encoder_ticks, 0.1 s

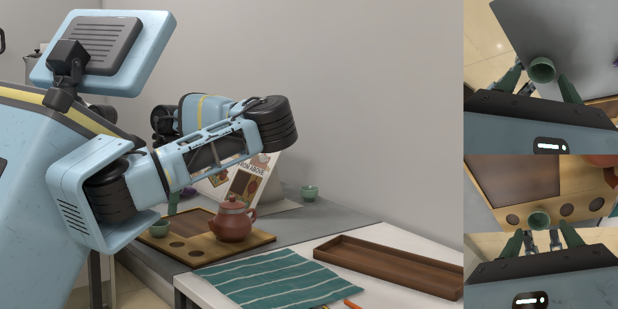R joints 145 29 -96 128 -64 81 97, 333 -80 89, -15 1 -99, -3 -100 0, 72. L joints 113 62 -71 131 102 -96 -65, 379 235 46, -13 -14 -98, 72 -69 1, 74. Torso joints 286. Base. Camera -592 -1235 579, 69 68 -24, 70 -71 0
3700,2382,956,3501,1317,2972,3151,72,3332,2752,1246,3533,3203,960,1312,74,286,0,0,2048

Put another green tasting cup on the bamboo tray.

3749,2447,963,3466,1358,3008,3152,77,3311,2755,1234,3536,3176,977,1306,39,287,0,0,2048
